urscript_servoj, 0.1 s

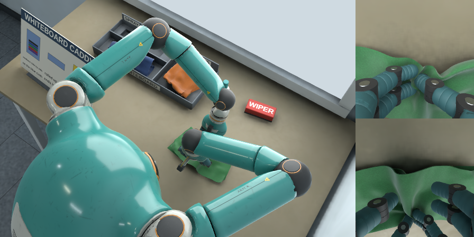R joints 113 41 -97 129 63 -68 13, 364 1 51, 23 15 -96, -29 95 8, 38, tips 0 -28 146, 12 27 147, -12 27 147. L joints 120 37 -112 91 -61 57 -11, 439 22 21, -24 -6 -97, 25 -97 0, 0, tips 0 8 145, 12 -4 146, -12 -5 146. Torso joints 410. Base. Camera -79 -410 1264, 34 40 -85, 79 -62 3
servoj([1.9657, 0.7165, -1.6883, 2.2540, 1.1022, -1.1934, 0.2303]) # right
rq_move(179) # right
set_thumb([0.000, -0.028, 0.146]) # right
set_index([0.012, 0.027, 0.147]) # right
set_middle([-0.012, 0.027, 0.147]) # right
servoj([2.0948, 0.6379, -1.9488, 1.5911, -1.0637, 0.9984, -0.1919]) # left
rq_move(255) # left
set_thumb([0.000, 0.008, 0.145]) # left
set_index([0.012, -0.004, 0.146]) # left
set_middle([-0.012, -0.005, 0.146]) # left
set_torso([0.410])
set_base([0.000, 0.000, 0.0000])

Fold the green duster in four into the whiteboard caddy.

servoj([1.9595, 0.7163, -1.6921, 2.2495, 1.0951, -1.1902, 0.2274]) # right
servoj([2.0934, 0.6367, -1.9492, 1.5896, -1.0633, 0.9980, -0.1927]) # left
set_thumb([0.000, -0.017, 0.130]) # left
set_index([0.012, 0.015, 0.136]) # left
set_middle([-0.012, 0.015, 0.136]) # left
set_base([0.000, 0.000, 0.0001])
